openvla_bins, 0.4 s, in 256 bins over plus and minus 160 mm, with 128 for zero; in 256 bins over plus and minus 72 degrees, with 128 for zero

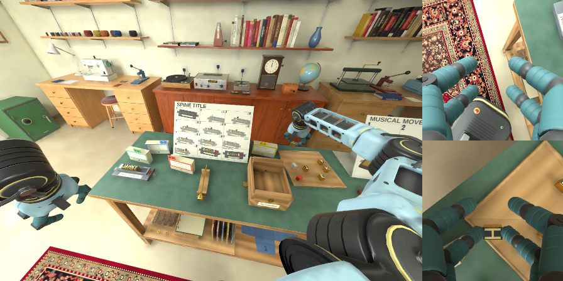R 440 -6 732, 34 48 81, 69 46 -56, 32, tips 19 -24 131, 19 24 131, -19 17 130, -19 -17 130. L -383 165 366, -42 56 72, 45 -56 70, 32, tips 19 24 131, 19 -24 131, -19 -24 131, -19 24 131. Base. Head -30 39. Camera 579, 0 -78 -63

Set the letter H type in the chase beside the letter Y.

51 132 88 128 146 142 74 128 128 128 128 128 128 128 128 128 128 128 128 128 128 128 128 128 128 72 128 128 128 128 128 128 128 128 128 128 128 128 128 128 128 128 128
